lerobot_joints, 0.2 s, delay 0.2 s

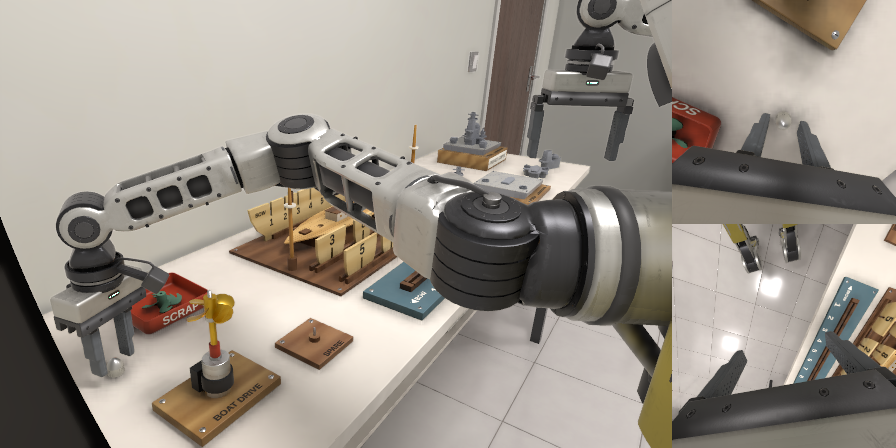R joints 126 8 -95 77 125 -98 70, 403 17 1094, 0 0 -100, 0 100 0, 110. L joints 101 40 101 79 78 74 136, 158 686 831, 0 0 -100, -95 30 0, 39. Torso joints 321. Base. Camera -372 328 1265, 92 7 -38, 9 -100 1
{"right_j1.pos": 126.2, "right_j2.pos": 8.0, "right_j3.pos": -94.8, "right_j4.pos": 77.0, "right_j5.pos": 124.9, "right_j6.pos": -98.3, "right_j7.pos": 70.0, "right_grip.pos": 100, "left_j1.pos": 100.8, "left_j2.pos": 39.5, "left_j3.pos": 100.6, "left_j4.pos": 78.9, "left_j5.pos": 78.0, "left_j6.pos": 74.5, "left_j7.pos": 136.3, "left_grip.pos": 36, "t1.pos": 321.2, "forward.pos": 0.0, "left.pos": 0.0, "turn_left.pos": 0.0}

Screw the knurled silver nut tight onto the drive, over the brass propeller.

{"right_j1.pos": 126.1, "right_j2.pos": 8.0, "right_j3.pos": -94.8, "right_j4.pos": 77.0, "right_j5.pos": 124.9, "right_j6.pos": -98.3, "right_j7.pos": 70.0, "right_grip.pos": 100, "left_j1.pos": 99.1, "left_j2.pos": 40.0, "left_j3.pos": 103.2, "left_j4.pos": 78.5, "left_j5.pos": 78.9, "left_j6.pos": 72.6, "left_j7.pos": 136.3, "left_grip.pos": 36, "t1.pos": 321.3, "forward.pos": -0.2, "left.pos": 0.0, "turn_left.pos": 0.0}
